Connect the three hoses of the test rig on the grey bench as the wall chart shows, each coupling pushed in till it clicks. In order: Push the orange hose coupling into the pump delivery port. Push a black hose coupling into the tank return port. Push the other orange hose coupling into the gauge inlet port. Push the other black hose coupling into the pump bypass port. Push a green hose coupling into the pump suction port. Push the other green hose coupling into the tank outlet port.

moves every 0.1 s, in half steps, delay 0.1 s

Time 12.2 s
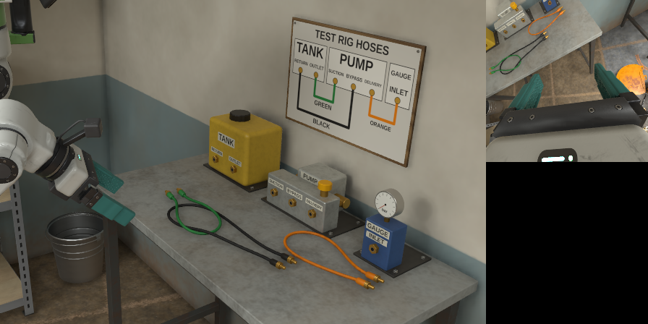C523 R449622479566567534535512407094e355644456

hold
B502498501
B508494503
B517488506
B524483509
B529478511
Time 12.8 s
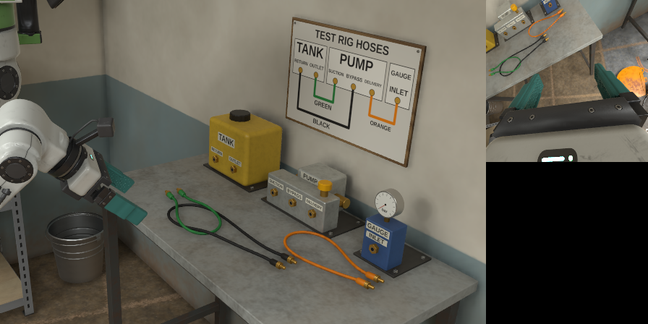C523 R458622480566567535537512408094e364645455

B534474513
B538472514
B540472515
B540472515
B538473514
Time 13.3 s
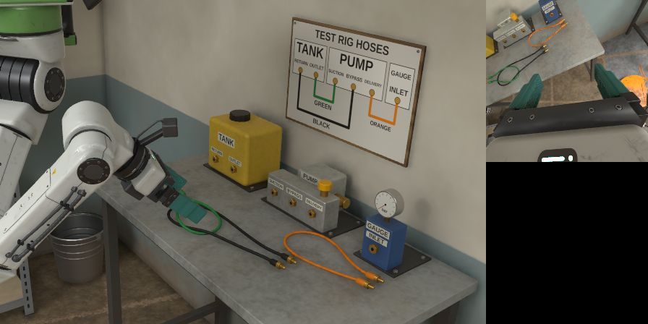C523 R484622484564567539542512410094e392644454

B533475512
B527479510
B521485508
B514491505
hold
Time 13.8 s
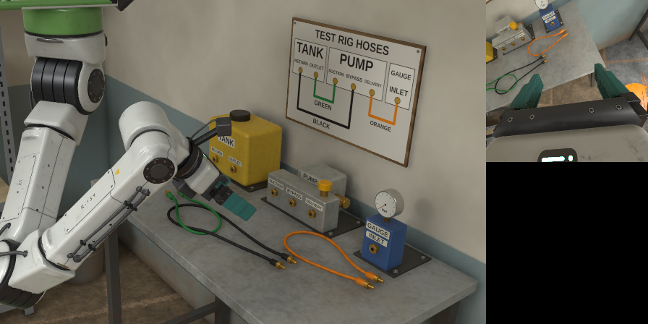C523 R500623487562567541545512412094e409644454

hold
hold
hold
hold
hold
R500504500
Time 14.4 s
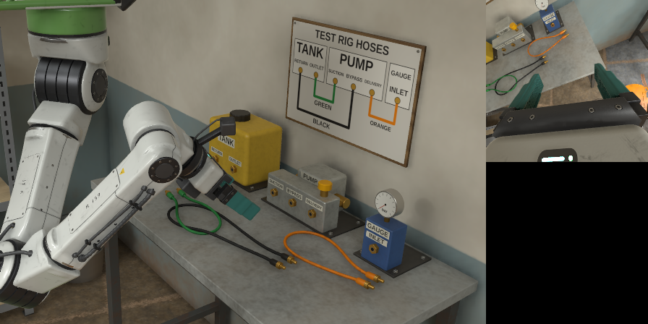C523 R501622487562567541545512412094e410644454

R500514500e500514500
R500526500e501526498
R500536500e501538498
R500546500e498546506
R500552500e496550509
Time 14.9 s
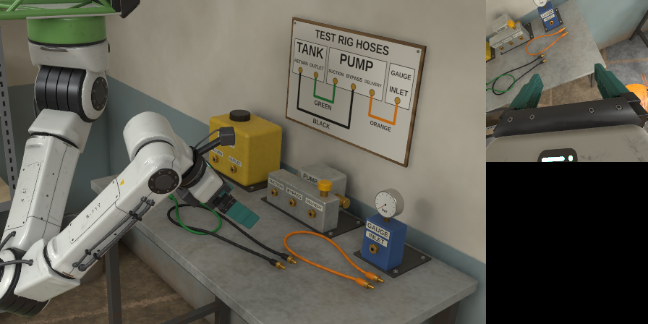C523 R501629487562567541545512412094e409653455

R500546500e498544503
R500540500e501540498
R500538500e501540498
R499540502e500540500
R499540502e500540500
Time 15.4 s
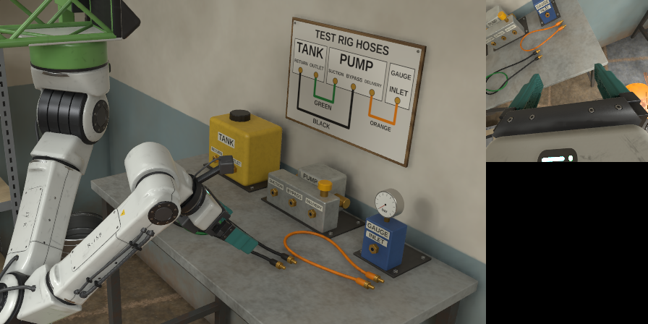C523 R501642487562567541545512412094e409664456

R500538500e501540498
R500540500e501540498
R500542500e500542500
R500542500e500542500
R500538500e501540498
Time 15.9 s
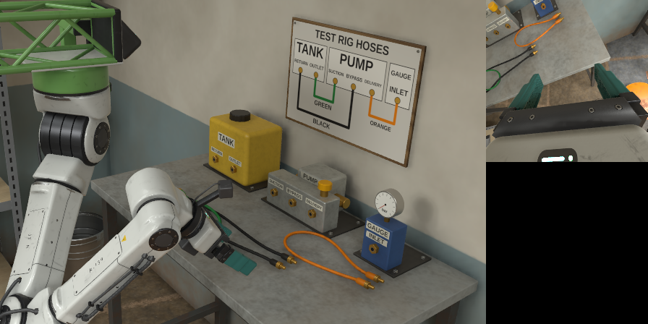C523 R500653487562567541545512412094e409676456

R500532500e503534492
R500522500e505524489
hold
hold
hold
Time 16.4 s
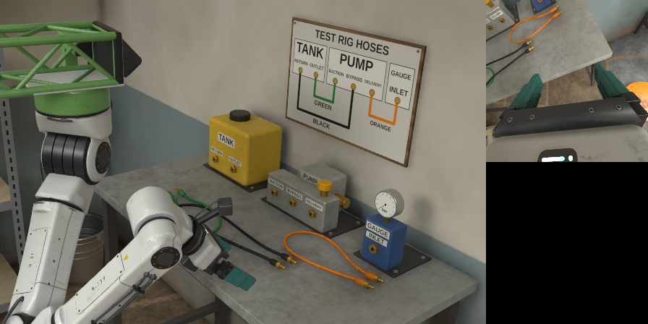C523 R501659487562567541545512412094e410681454

hold
hold
R515500514500506500460
R534500529497512501460
R554500545496518502460
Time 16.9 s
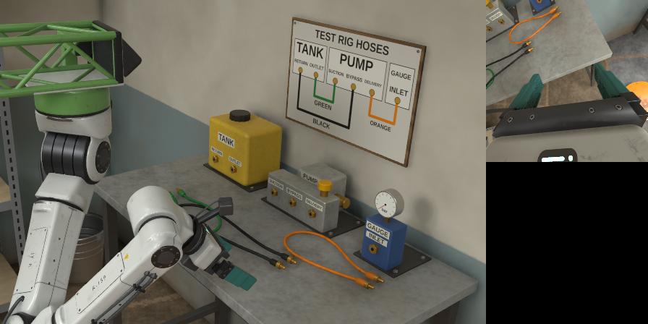C523 R503659489563567539543512410094e413680453

R567500555496522502500
R571500563494524501500
R573500564494526501460
R574500562496526502460
R574500562496526502460
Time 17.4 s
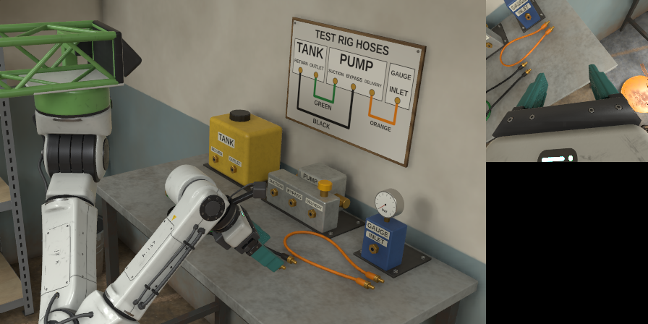C523 R521659504568570522522509403066e439671448

R574502562496528502468
R574502562496528502500
R574500562496526502500e619448541
R573500564495526504500e616418535
R572502561495526504500e608394532
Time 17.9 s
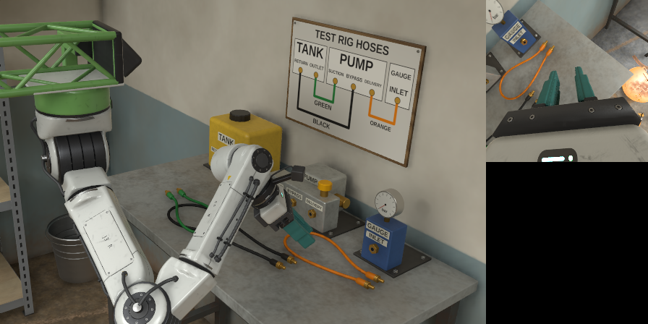C523 R542660521569573503498506400030e472656456

R572500561496526502500e602386542
R572500561498526503500e593390555
R572500561497526505500e585406572
R572500558497524505500e574420584
R570500557498524503500e563446591
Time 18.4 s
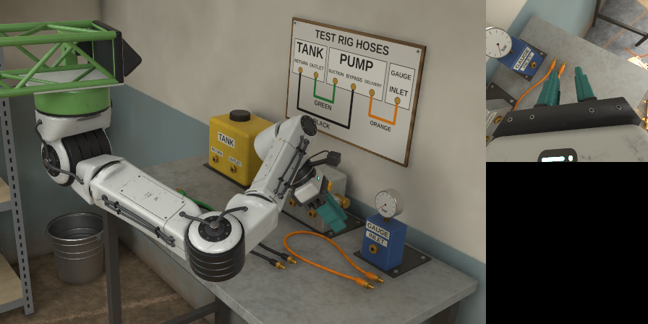C523 R561660538564575484474502404030e497629473

R556500546500520504500e546468580
R538500534500514504500e530474557
R519500515
hold
R501500498
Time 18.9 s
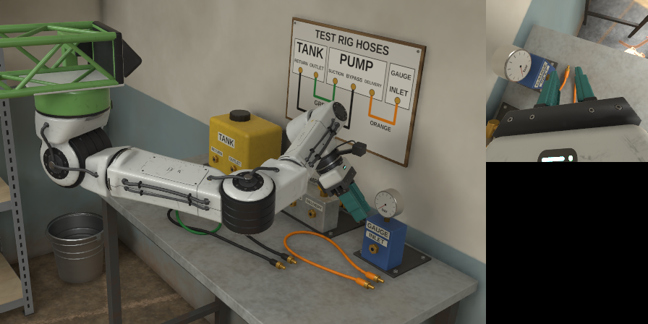C523 R572660547559577475461500408030e504623486

hold
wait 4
R501498498
hold
hold
hold
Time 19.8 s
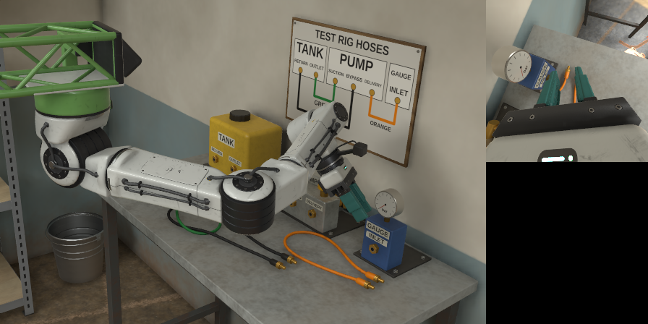C523 R573660546559577475461500408030e504623486

R502518504500504500500
R506540506499508497500
R509562508499512497500e508514524
R511576509498516499500e509514530
R512582510498518499500e509526537
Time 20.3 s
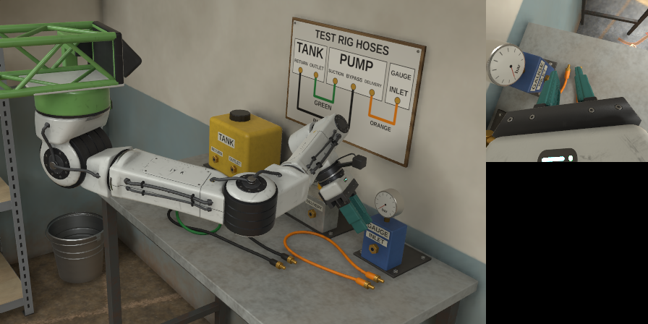C523 R575672548557576469453500412030e505627491

R512582510499516497500e509536541
R509566508501514498500
R506544506500510500500
R503520502
R500506500
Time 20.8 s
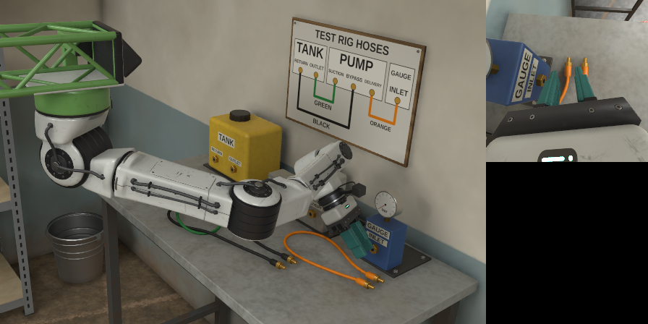C523 R577687550554575463444500417030e507634498

hold
hold
R512514493
R523530486
R523540486
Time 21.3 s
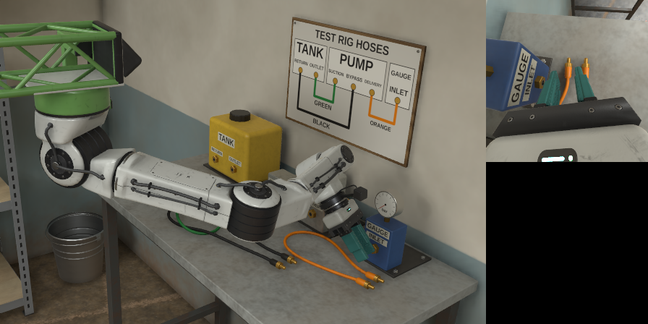C523 R580691548554575463444500417030e506635499

R518540490
R513536492
R508530495
R503516499
R500504500
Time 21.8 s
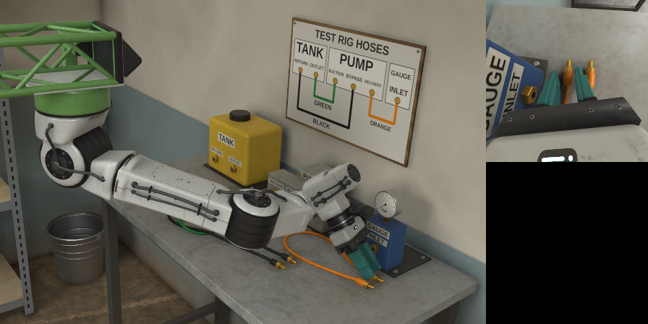C523 R583700547554575463444500417030e506640500

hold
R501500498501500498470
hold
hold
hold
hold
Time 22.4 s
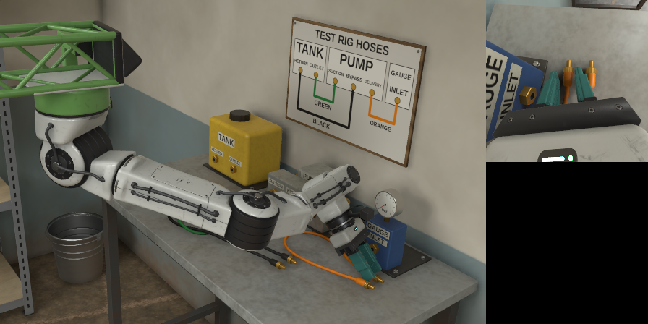C523 R583700547555575463444501417026e506640500

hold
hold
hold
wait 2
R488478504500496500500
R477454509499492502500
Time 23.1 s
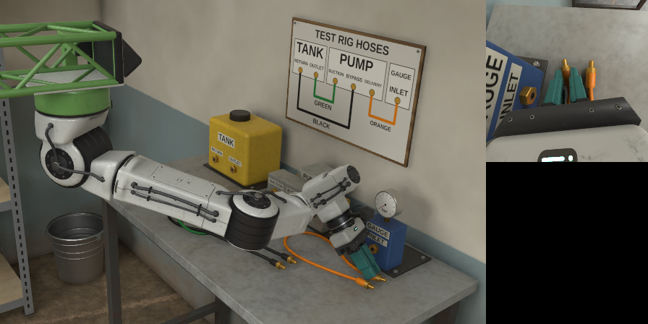C523 R582699547555575464444500417014e506639499

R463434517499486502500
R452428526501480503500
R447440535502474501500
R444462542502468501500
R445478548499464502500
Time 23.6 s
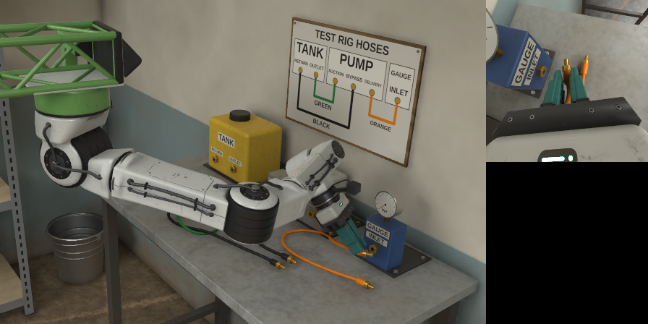C523 R571683554560576475461500408014e505631491

R448484547499464502500
R449492546502464501500
R450494544502464501500
R449498546500462500500
R450500544499462502500
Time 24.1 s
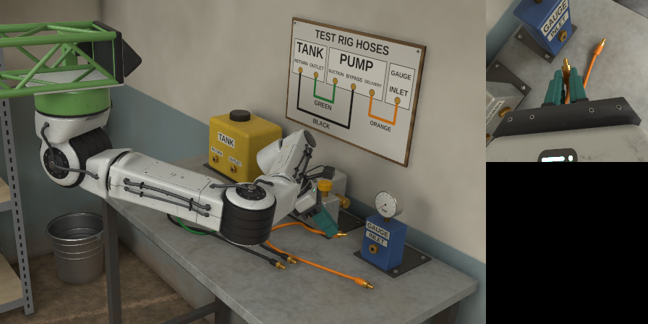C523 R557680566565576496494500400014e503630487

R451504542501464503500
R451506542502464501500
R450510544500464500500
R453510543500464500500
R456512546500464500500
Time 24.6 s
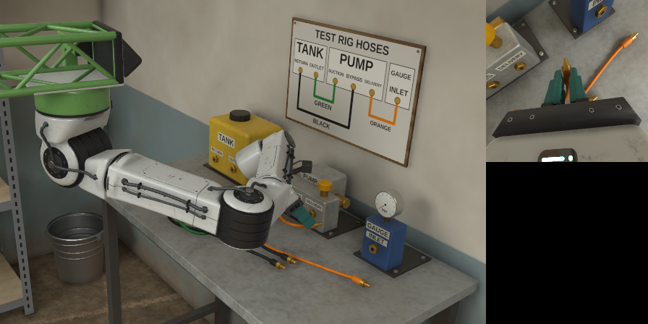C523 R544682578562577518528500404014e502631485

R462514547499464502500
R482518557501466503500
R503522562502470501500
R517522554500480500500
R523516541500488500500
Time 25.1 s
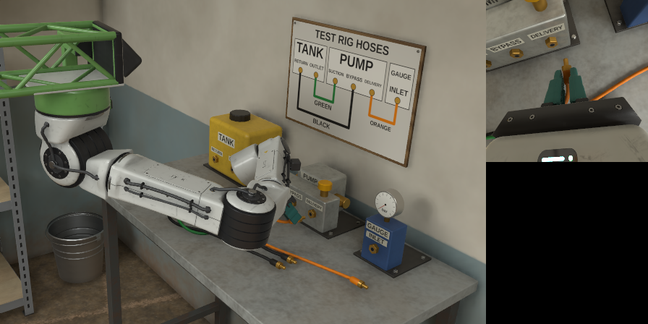C523 R539687593553577535555500417014e504634491

R516508523
hold
R500498500501500498500
hold
hold
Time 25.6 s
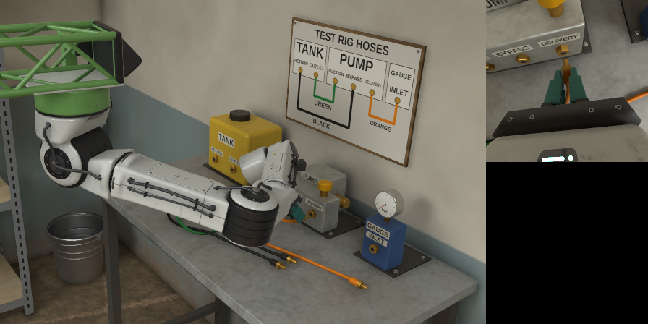C523 R542689597552577537558500419014e505634493

hold
R505500503498494503500
R511498509496490507500
R514498511
R511498512499498502500
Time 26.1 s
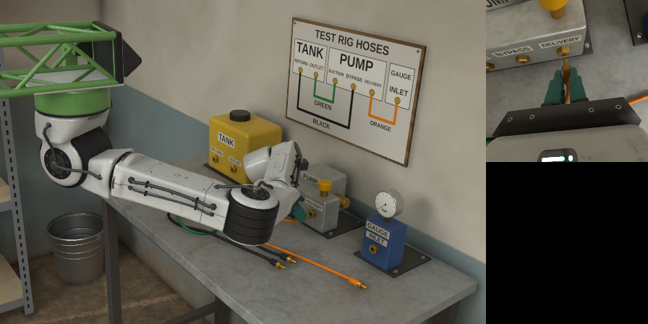C523 R543689598548579538562500421014e506633494

R514498511
R517500514
R521500516
R522498517
hold
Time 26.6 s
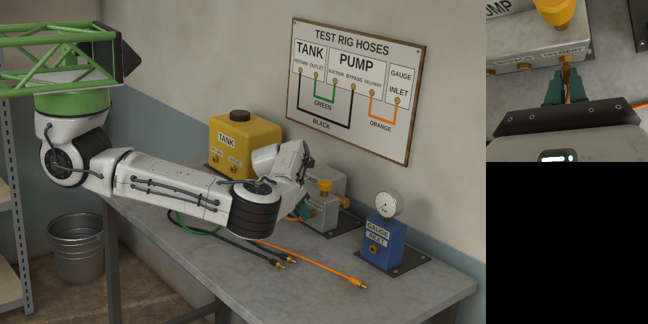C523 R546689600546581537562500421015e507632498

hold
R503500502
R495500497
R495500497
R495500497
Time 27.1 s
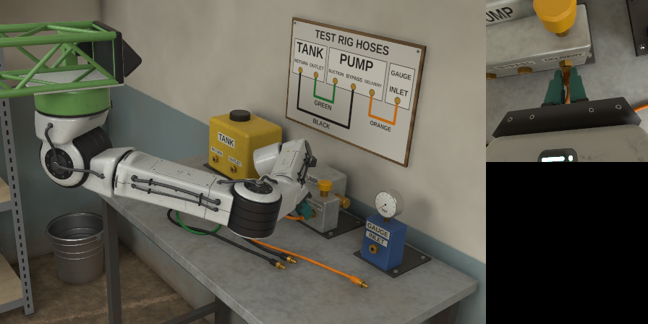C523 R547689601548579538562500422014e507633497

hold
hold
hold
hold
hold
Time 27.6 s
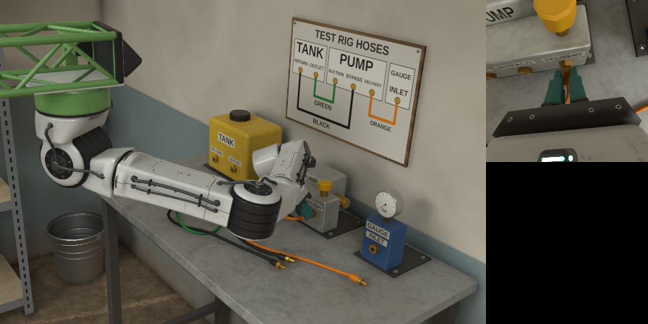C523 R547689601548579538562500422014e506633497

hold
R495500497499500502511
hold
hold
hold
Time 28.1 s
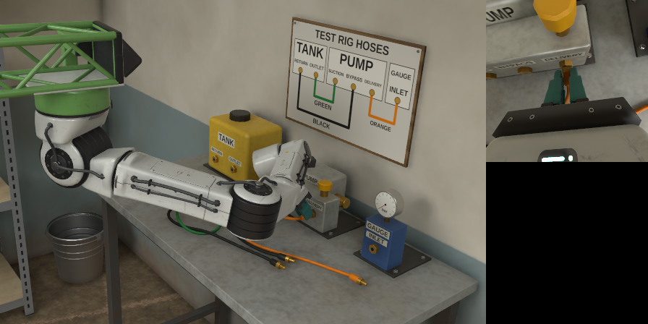C523 R547689601548579538562500422019e506633497

hold
hold
R498496499
R489482491e499484490
R476464478500502500500e497474479
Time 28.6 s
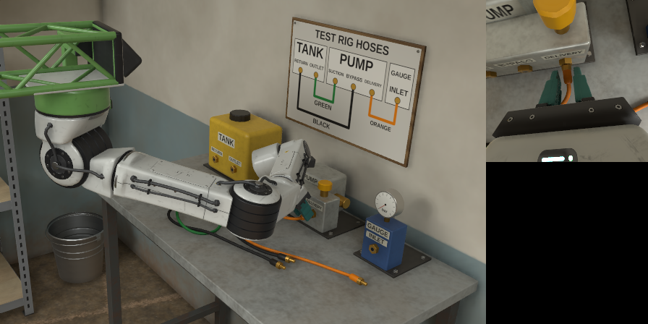C523 R545687600547579538562500422025e506632496

R465452466500512500500e496470473
R461446458500522500500e496464476
R467458459500530500500e499472487
R475474465500536500500
R482488472500538500500
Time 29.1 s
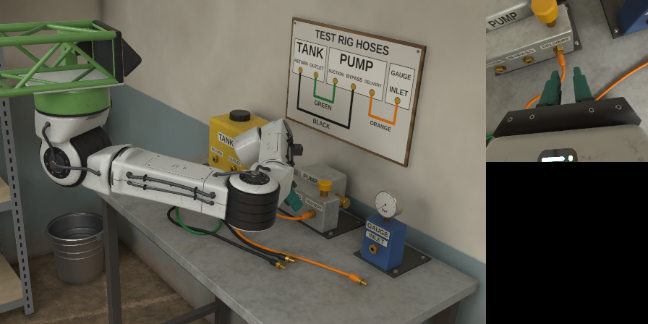C523 R537676590554579528544501410025e506625491

R486492474498538499500
R486496474497540501500
R487496475499540502500
R487498475500538500500
R487500475500538500500
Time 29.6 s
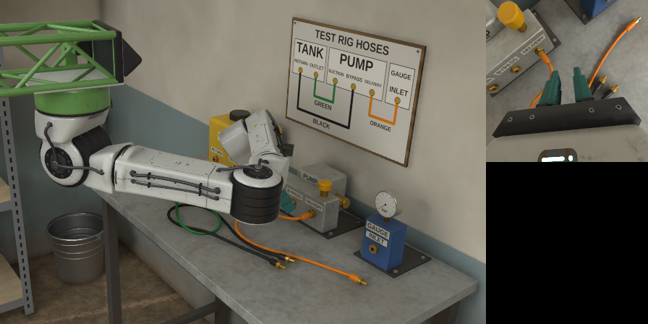C523 R533675583560579506509501400025e508624497

R486502477500538500500e507498530
R487502475498538499500e509474530
R486504474497536501500e509454530
R486504474499538502500
R487508475500538500500
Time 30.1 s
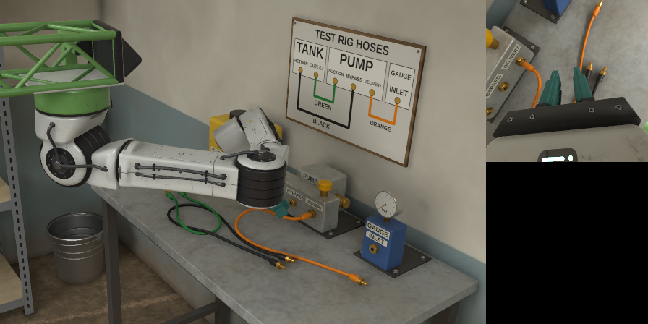C523 R529676576559579484474500403025e509619505

R486516474500538500500
R485532471500536500500
R484548470499534502500
R487554475499524502500
R492550483500512500500e508420529
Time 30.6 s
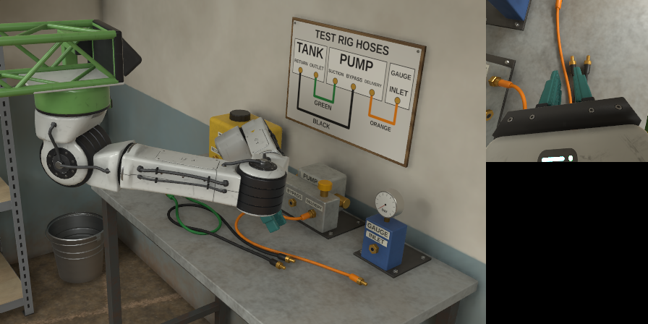C523 R526686569551580467446500416025e509628507

R495532490e508364546
hold
hold
hold
hold
